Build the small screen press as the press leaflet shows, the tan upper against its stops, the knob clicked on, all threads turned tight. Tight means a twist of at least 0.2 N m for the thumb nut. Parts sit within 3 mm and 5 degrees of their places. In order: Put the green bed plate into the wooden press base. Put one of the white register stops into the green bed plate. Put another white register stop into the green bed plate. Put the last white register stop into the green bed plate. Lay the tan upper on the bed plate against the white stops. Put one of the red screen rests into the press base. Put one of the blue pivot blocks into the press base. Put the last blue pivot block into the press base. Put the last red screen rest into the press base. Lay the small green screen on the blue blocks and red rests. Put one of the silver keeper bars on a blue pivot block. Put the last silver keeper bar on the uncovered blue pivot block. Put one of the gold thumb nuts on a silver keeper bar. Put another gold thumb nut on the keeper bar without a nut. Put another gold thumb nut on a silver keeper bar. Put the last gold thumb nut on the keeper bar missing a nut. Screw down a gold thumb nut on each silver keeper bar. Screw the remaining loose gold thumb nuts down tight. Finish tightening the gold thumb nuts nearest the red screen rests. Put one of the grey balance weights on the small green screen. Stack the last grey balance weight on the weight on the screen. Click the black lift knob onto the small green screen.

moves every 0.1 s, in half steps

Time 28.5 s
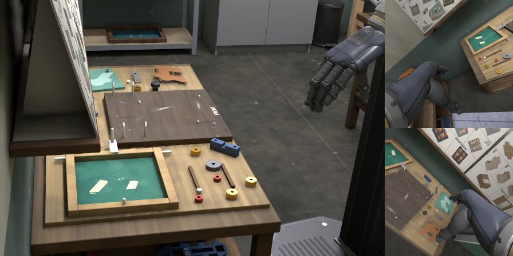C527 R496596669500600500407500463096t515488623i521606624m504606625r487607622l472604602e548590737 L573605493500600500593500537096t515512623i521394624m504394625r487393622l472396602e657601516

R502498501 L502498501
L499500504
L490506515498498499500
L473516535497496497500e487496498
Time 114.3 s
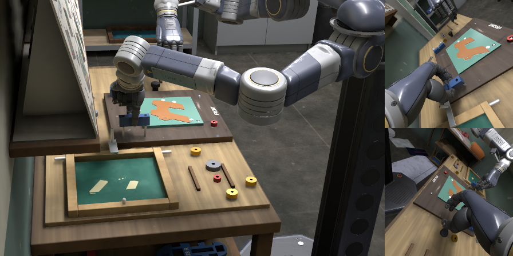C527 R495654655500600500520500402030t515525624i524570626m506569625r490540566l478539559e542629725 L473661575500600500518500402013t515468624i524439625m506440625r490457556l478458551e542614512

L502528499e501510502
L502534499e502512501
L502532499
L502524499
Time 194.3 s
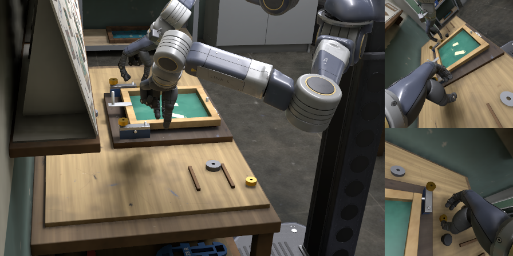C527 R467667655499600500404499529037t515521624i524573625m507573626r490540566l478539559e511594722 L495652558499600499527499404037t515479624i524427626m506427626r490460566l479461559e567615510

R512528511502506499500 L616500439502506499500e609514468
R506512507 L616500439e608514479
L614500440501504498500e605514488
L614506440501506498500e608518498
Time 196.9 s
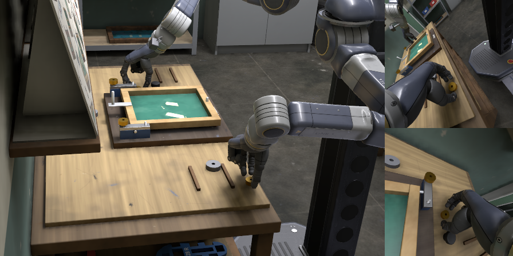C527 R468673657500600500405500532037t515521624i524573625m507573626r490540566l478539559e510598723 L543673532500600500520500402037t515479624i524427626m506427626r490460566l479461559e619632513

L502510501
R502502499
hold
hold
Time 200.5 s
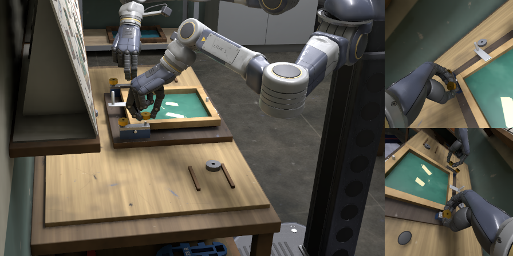C527 R466658641500600500494500400018t515529624i523562625m506563625r490543556l478542551e513612727 L479658576500600500598500520018t515471624i524438625m507438626r490458556l478459551e553612517

L499500502
Ri500497499
Rt500508498
hold
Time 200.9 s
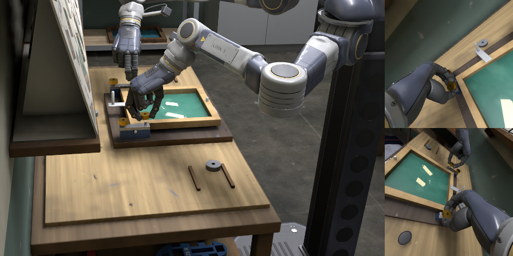C527 R466658641500600499495499400019t515529624i524562625m507563625r490543556l478542551e513612726 L479658577499600500598501521018t515471624i524438625m507438626r490458556l478459551e552612518

hold
hold
L504498499
hold
hold
L502500499
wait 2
R501506498501500502500 L503506497499502498500t502489497m499506497r500499499
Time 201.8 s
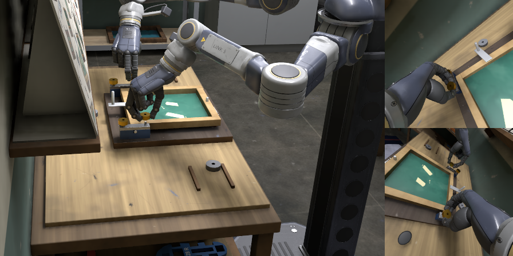C527 R466658641500600499495499400019t515529624i524562625m507563625r490543556l478542551e513612726 L479658576499600500598501521018t515471624i524438625m507438626r490458556l478459551e553613518

R501512498 L505512496
R501514498 L504514499
R502510499502506501500 L502510499498506501500
R502508501502534501500e509474516 L502506499500534500500e523500485
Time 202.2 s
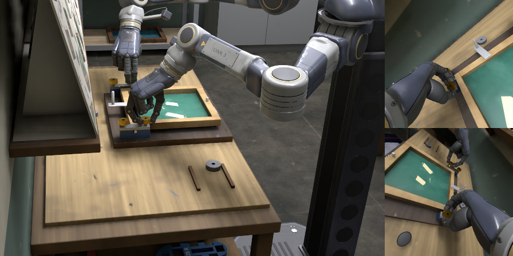C527 R466661640500600500493500400019t515528624i524562625m507562625r490543556l478542551e513613726 L480661576500600499598500519017t515471624i525438625m506439625r490457556l478459551e553614518

R500502500500566500500i500498500e517446529 L502502499500566500500t501489497m500504498e538486474
R502500499498576501500t500510497i499498499 L504502501500578500500
R502500499498574501500t500509498m499496499e508434506 L504502501500574500500e527502486
R502502499500570500500t501510498m499495499e498446494 L502502499502570499500
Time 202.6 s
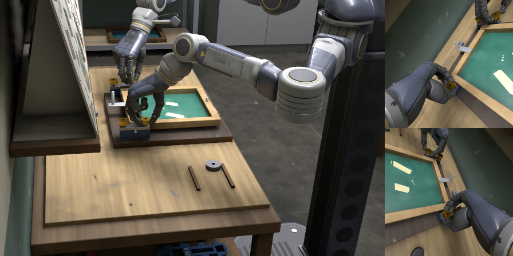C527 R466661640499600501444500417019t515529624i524562625m507562625r490543556l478542551e516600731 L480661576500600499594500467017t516470624i525437626m506439625r490457556l478459551e561613513

R502502499500572500500t501512497i500497499m499494498e490492488 L502502499502572499500
R502502499500578500500i500496499e479548479 L504502501500578500500
R500500500500580500500e472568469 L504502501500580500500t499490498m500504499e492514507
R500500500498558501500 L502500501502558499500e478524517
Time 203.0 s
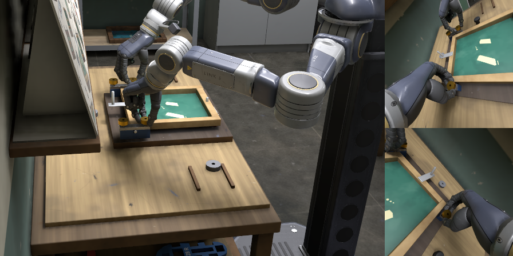C527 R466661640500600501409500459018t514529624i524562625m506562625r490543556l478542551e513605727 L479661576499600500562500422017t516470624i525437626m506439625r490457556l478459551e560616514

R500500500500526500500 L504500501501526498500
hold
R500500500500502500500
hold
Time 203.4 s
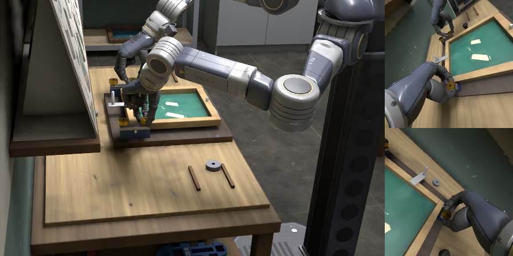C527 R466661640499600500405499470018t514528624i524561625m506562625r490543556l478542551e512607725 L480661576500600501553501415017t515470624i525437626m506438625r490457556l478459551e558618515

Rt502512497i499498499m500495498 Lt501491497
Rt501505499i500499500m500498499 Lt500496499i499503499m500502499
Rt500499500i500501500m500501500 Lt500501500i500499500m500499500
Rt500498500i500502500m500502500 Lt500502500i500498500m500498500
R502502499501500498500t500498500i500503500m500503500 Lt500503500i500497500m500497500
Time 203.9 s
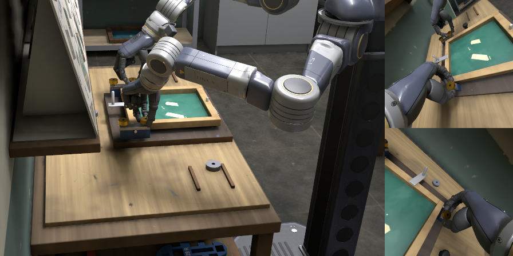C527 R466661640499600500404499470022t514526624i524563624m506563625r490543556l478542551e512607725 L480661576500600501553500415021t514472624i525435626m506436625r490457556l478459551e558618515

Rt500497500i500504500m500504500 Lt500504500i500497500m500496500
Rt501494499i500507500m500508500r500498502l500499501 Lt500507500i500492500m500491500r500501502l500501502
R502498501t501496500i500507501r500498506l501498505 Li499494500m500492500r500502506l500502505
Rt501498500m500506501r500500505l500499503 Lt501503500m501495500r500501504l500501504
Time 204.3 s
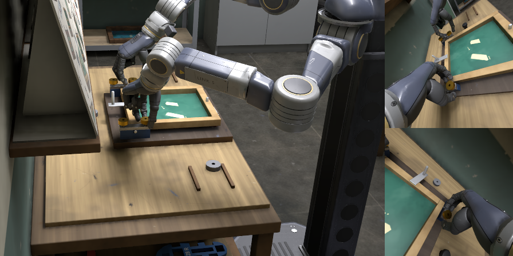C527 R466661640500600501404500470034t514521624i524570625m506569624r490540560l478540554e511607724 L480661576500600500553500415035t514478624i524428626m506428625r490459560l478460554e558618515

Rm500506501r500500503l501499505 L500498500r500503504
Ri500501500r500500502l500499504 Lr500501505l501500502
Ri500501500m500506501r500500502
Rr500500502 Lr500499503l500500502
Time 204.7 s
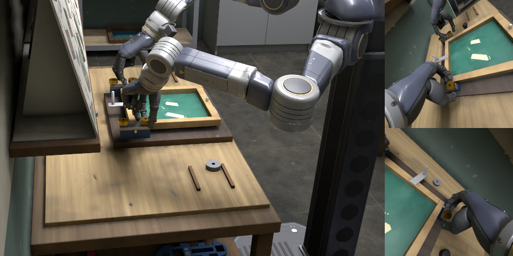C527 R466661640500600501404500470035t515521624i524572625m506569625r490541563l478539559e511607725 L480661576500600500553500415036t515478624i524428626m507427625r490460565l479460557e558618515

R500486500500496500500m501507501r500500502l501500501 L502486501498496501500l500500502
R500468500500492500500m501507501r500500502 L502470501498490501500r500500501
R502468501500476500500m500503500r500500502 L502468499500476500500
R502480501500456500500m500498500 L502480499500458500500l500501501
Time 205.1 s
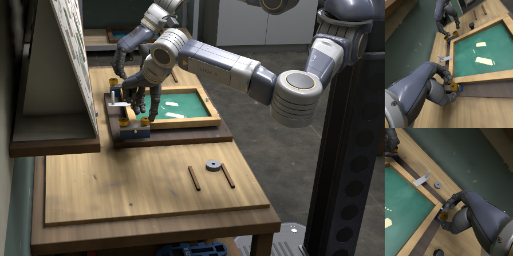C527 R466656640500600501409500458038t515521624i524572625m507576625r490541565l479539559e513605726 L480656576500600500564500423036t515478624i524428626m507427625r490460566l478460559e559615514

R502492501498438501500m500497500 L502492501500444500500e515468487
R502498501498428501500m500497500 L502496501501438502500
R501500502500424500500 L502498499501434502500
R501502502500424500500 L501500502500432500500l501500500
